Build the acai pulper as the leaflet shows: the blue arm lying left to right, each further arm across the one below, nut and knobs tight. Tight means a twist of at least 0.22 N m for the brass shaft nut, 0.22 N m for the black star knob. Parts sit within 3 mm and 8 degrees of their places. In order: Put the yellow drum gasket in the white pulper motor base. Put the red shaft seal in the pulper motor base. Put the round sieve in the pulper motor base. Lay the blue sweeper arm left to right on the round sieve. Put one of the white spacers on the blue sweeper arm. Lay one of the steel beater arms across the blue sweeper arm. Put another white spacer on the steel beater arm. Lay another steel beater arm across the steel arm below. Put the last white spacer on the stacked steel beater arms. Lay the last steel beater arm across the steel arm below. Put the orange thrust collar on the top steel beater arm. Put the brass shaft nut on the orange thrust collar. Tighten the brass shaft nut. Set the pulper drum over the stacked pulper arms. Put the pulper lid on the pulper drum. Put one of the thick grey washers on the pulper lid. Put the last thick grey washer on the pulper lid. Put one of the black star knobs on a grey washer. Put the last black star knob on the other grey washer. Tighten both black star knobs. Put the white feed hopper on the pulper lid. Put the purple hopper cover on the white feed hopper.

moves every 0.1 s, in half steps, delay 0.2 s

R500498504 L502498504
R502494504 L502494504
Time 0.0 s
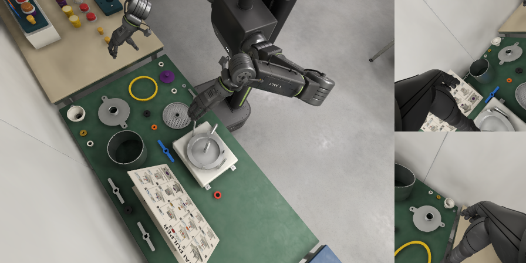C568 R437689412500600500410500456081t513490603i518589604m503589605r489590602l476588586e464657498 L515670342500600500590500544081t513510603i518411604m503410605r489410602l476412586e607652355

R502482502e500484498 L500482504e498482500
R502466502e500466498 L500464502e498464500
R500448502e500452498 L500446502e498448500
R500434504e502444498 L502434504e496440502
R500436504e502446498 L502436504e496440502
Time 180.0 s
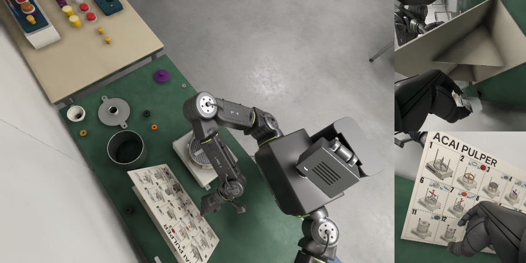C568 R528734258509595471405500469022t513515604i512563605m505537562r492534555l482532550e513665341 L489729206424560524473503404012t512477604i513443605m505462553r492464547l482465542e587708176

R500440502e500448504 L502438504e494446503
R500444504e500448502 L502442502e496448502
R502446502e498450500 L500446502e496448502
R502446502e498450500 L500446502e496448502
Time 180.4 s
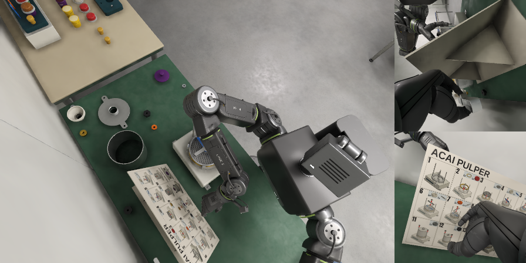C568 R528724258509595471405500469022t513515604i512563605m505537562r492534555l482532550e513656341 L489719206424560524473503404012t512477604i513443605m505462553r492464547l482465542e587699176

R502446502e498450500 L502446502e496448502
R502446502e500448500 L502444502e496448502
R502448504e500450500 L502448502e496450502
R502450502e498450500 L502448504e496450502
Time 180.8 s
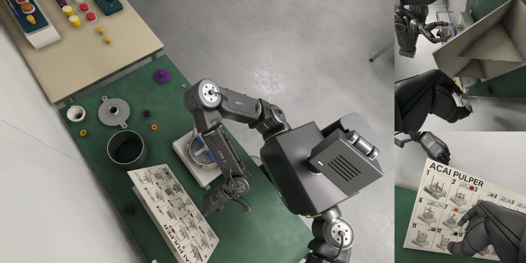C568 R528715258509595471405500469022t513515604i512563605m505537562r492534555l482532550e513647341 L488710206424560524473503404012t512477604i513443605m505462553r492464547l482465542e587690176

R500446502e498450500 L502446504e496448502
R500444502e498448500 L502442504e496446502
R502442504e498446500 L502440502e496444502
R502444504e500446500 L502442502e496444502
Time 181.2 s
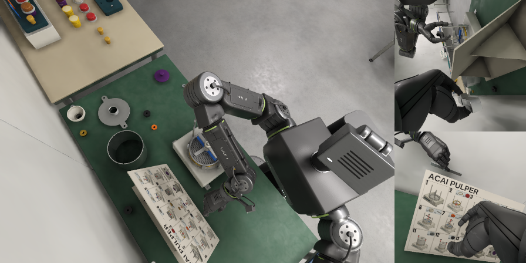C568 R528707258509595471405500469022t513515604i512563605m505537562r492534555l482532550e513640341 L488703206424560524473503404012t512477604i513443605m505462553r492464547l482465542e587683176

R502446502e500448500 L502444502e496446502
R502454502e498454498 L502452502e496450502
R502464502e495460494 L502462502e498458502
Le496474502
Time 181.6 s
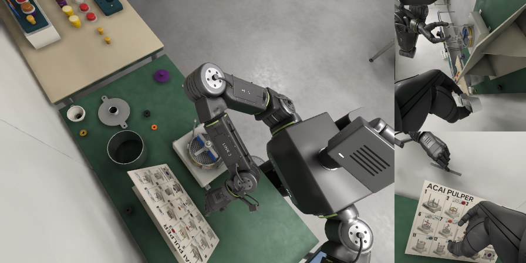C568 R528697258509595471405500469022t513515604i512563605m505537562r492534555l482532550e513628341 L488692206424560524473503404012t512477604i513443605m505462553r492464547l482465542e587672176

hold
L502496504
hold
hold
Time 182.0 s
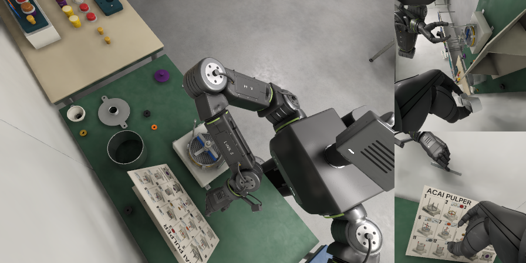C568 R528693258509595471405500469022t513515604i512563605m505537562r492534555l482532550e513625340 L489689206424560524473503404012t512477604i513443605m505462553r492464547l482465542e587668176

hold
hold
B500499501
B498495504
B495489509
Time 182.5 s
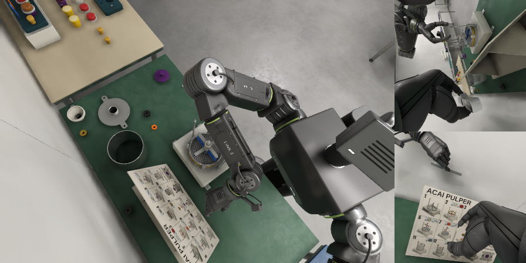C568 R528693258509595471405500469022t513515604i512563605m505537562r492534555l482532550e513625340 L489688206424560523473503404012t512477604i513443605m505462553r492464547l482465542e587668176

B492483515
B489477520
B487470525
B485464530
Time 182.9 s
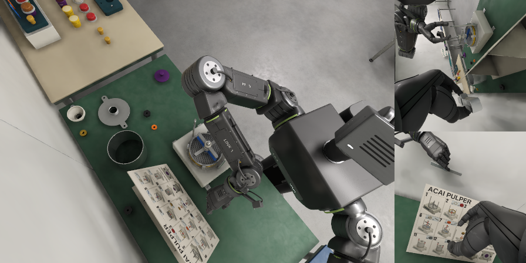C568 R530693262510595471406500465022t513515604i512563605m505537562r492534555l482532550e511625344 L493689208423560520477503403012t512477604i513443605m505462553r492464547l482465542e592668182

B482459535
B480454539
B479449543
B477444546
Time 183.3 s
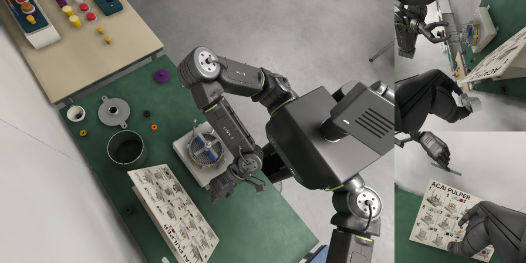C568 R534693272513595472410500456022t513515604i512563605m505537562r492534555l482532550e507625352 L502689215421560513487503401012t512477604i513443605m505462553r492464547l482465542e604668199

R498498504 B475441549
B475438552
B474435555
B473433556
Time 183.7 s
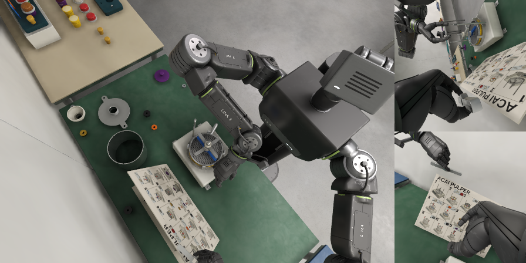C568 R537693285517595474416500445022t513515604i512563605m505537562r492534555l482532550e502625359 L513688224420560503499503400012t512477604i513443605m505462553r492464547l482465542e614668218

Lt501481494i503521493 B472432557
B473432557
B473432557
B473432557
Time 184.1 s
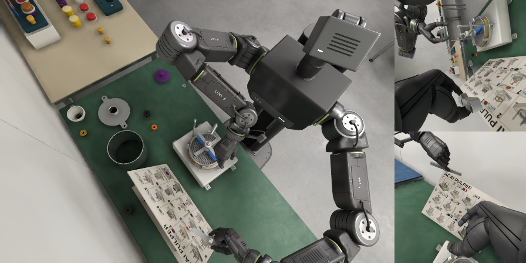C568 R539693305521595478428500431022t513515604i512563605m505537562r492534555l482532550e489625372 L527688241421560487518503402012t512477604i513443605m505462553r492464547l482465542e628668257

B473433556
B474435554
B475438552
B476442549
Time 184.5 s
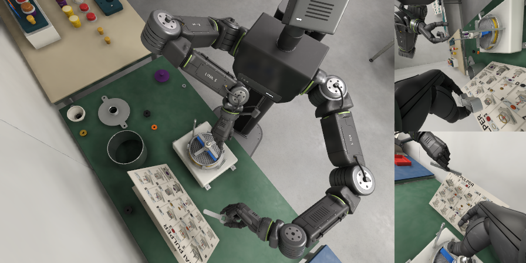C568 R538693323525595482441500420022t513515604i512563605m505537562r492534555l482532550e477625381 L536688257424560475534503406012t512477604i512443605m505462553r492464547l482465542e634668290

B477446546
B479450542
B481454539
B482459534
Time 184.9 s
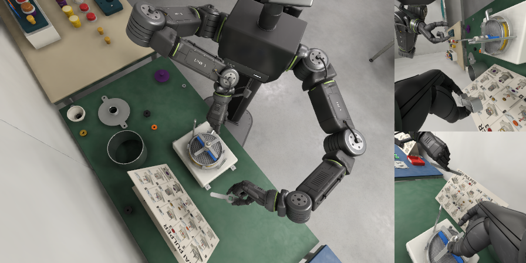C568 R535693335527595485451500413022t513515604i512563605m505537562r492534555l482532550e469625385 L541688271428560465545503411012t512477604i512443605m505462553r492464547l482465542e634668312

B484465530
B487471525
B490477519
B493484514
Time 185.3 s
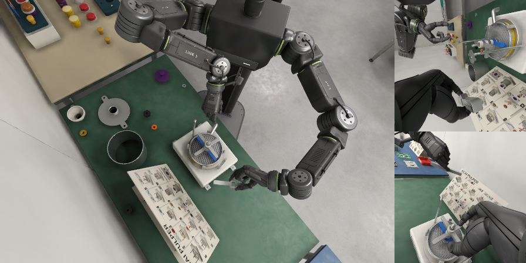C568 R531693346528595488461500408022t513515604i512563605m505537562r492534555l482532550e459625389 L544688283432560458555503416012t512477604i512443605m505462553r492464547l482465542e632668337

B496490509
hold
hold
R500496502 L501500506500498500500
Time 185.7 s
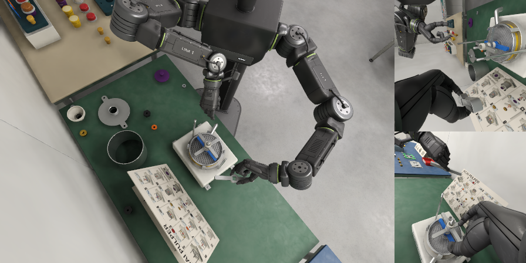C568 R530693349529595488463500407022t513515604i512563605m505537562r492534555l482532550e457625389 L545688285434560456557503418012t512477604i512443605m505462553r492464547l482465542e631668342

R492482505 L492504521500492500500
R474468506 L482512542500484500500
R442462507 L468522567500472500500
R412466508 L460530586500464500500
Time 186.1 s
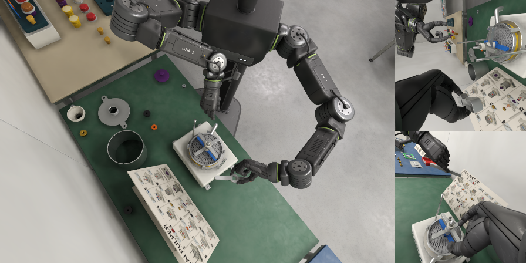C568 R529691348529595488463500407022t513515604i512563605m505537562r492534555l482532550e455624392 L544690287436561453560503420012t512477604i512443605m505462553r492464547l482465542e634669343

R388474508e406522599 L453536599498458500500
R378484509e407532609 L451536603498458500500
R384490508e421538603 L454534596500462502500
R396494507e434542594 L460530592500468502500
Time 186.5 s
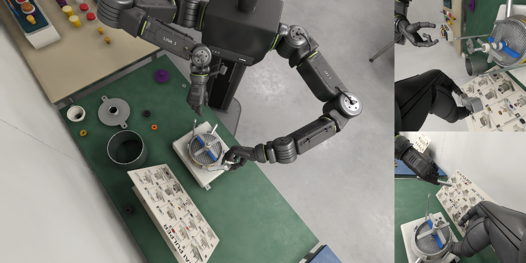C568 R515687349529595488463500407022t513515604i512563605m505537562r492534555l482532550e445626402 L538695299447561441576502434012t512477604i512443605m505462553r492464547l482465542e640668347

R400496507e446546589 L462530588500470502500e487520493
R394496506e450552595 L460534590500466502500
R384494506e455558600 L458536586500462504500
R376494509e463562602 L462536572498462504500
